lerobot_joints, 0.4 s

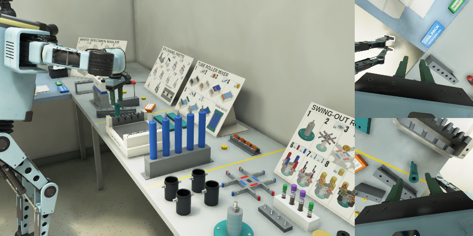R joints 97 75 -92 122 -99 81 -61, 380 -362 920, 0 0 -100, -95 -32 0, 58. L joints 95 57 -74 118 86 -98 -29, 418 267 993, -1 1 -100, 100 1 -1, 30. Torso joints 467. Base. Camera -666 -1689 1508, 69 61 -38, 66 -75 0
{"right_j1.pos": 97.2, "right_j2.pos": 74.9, "right_j3.pos": -91.7, "right_j4.pos": 121.8, "right_j5.pos": -99.2, "right_j6.pos": 80.8, "right_j7.pos": -61.2, "right_grip.pos": 52, "left_j1.pos": 95.1, "left_j2.pos": 57.0, "left_j3.pos": -74.5, "left_j4.pos": 118.4, "left_j5.pos": 85.8, "left_j6.pos": -97.8, "left_j7.pos": -29.0, "left_grip.pos": 28, "t1.pos": 467.0, "forward.pos": 0.0, "left.pos": 0.0, "turn_left.pos": 0.0}

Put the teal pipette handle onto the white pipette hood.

{"right_j1.pos": 93.3, "right_j2.pos": 73.8, "right_j3.pos": -93.4, "right_j4.pos": 119.9, "right_j5.pos": -102.9, "right_j6.pos": 76.7, "right_j7.pos": -64.7, "right_grip.pos": 52, "left_j1.pos": 95.1, "left_j2.pos": 57.0, "left_j3.pos": -74.5, "left_j4.pos": 118.4, "left_j5.pos": 85.8, "left_j6.pos": -97.8, "left_j7.pos": -29.0, "left_grip.pos": 28, "t1.pos": 467.0, "forward.pos": 0.1, "left.pos": -0.2, "turn_left.pos": 0.0}
